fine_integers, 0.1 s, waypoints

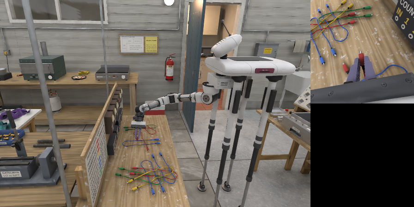R 819 121 101, 12 64 -76, 98 -19 -1, 12. Base. Camera 806 1383 889, -9 -92 -37, -100 9 1
81935,12102,10100,-20018,-16415,-7352,1225,0,0,0

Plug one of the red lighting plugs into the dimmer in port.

84341,9873,10783,-23347,-12789,-8601,0,29,25,-4
